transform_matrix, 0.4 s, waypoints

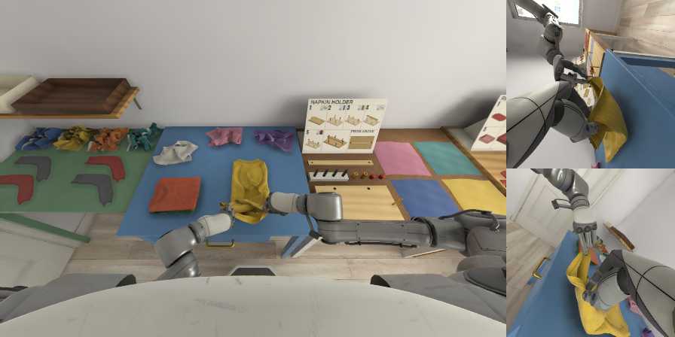R 378 -61 900, 20 27 -94, 22 93 31, 0, tips 17 43 133, 18 59 134, 7 48 67, -11 47 60. L 375 99 900, 76 -6 -64, -7 98 -17, 0, tips 17 -41 134, 18 -57 135, 7 -49 67, -11 -46 61. Base. Head 0 54. Camera 125 0 1529, 59 0 -81, 0 -100 0
right matrix: -0.954 0.223 0.200 0.378 0.271 0.925 0.265 -0.061 -0.126 0.308 -0.943 0.900; gripper: 0.000; thumb: 0.017 0.043 0.133; index: 0.018 0.059 0.134; middle: 0.007 0.048 0.067; ring: -0.011 0.047 0.060
left matrix: -0.642 -0.067 0.764 0.375 -0.171 0.984 -0.057 0.099 -0.748 -0.167 -0.643 0.900; gripper: 0.000; thumb: 0.017 -0.041 0.134; index: 0.018 -0.057 0.135; middle: 0.007 -0.049 0.067; ring: -0.011 -0.046 0.061
base: 0.000 0.000 0.000
head: 0.001 0.943

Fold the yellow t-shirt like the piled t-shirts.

right matrix: -0.973 0.103 0.205 0.351 0.166 0.934 0.318 -0.062 -0.159 0.343 -0.926 0.867; thumb: 0.018 0.055 0.129; index: 0.020 0.046 0.129; middle: 0.007 0.048 0.068; ring: -0.011 0.046 0.061
left matrix: -0.586 -0.056 0.808 0.348 -0.175 0.983 -0.059 0.098 -0.791 -0.176 -0.586 0.867; thumb: 0.019 -0.057 0.128; index: 0.021 -0.043 0.129; ring: -0.011 -0.045 0.061
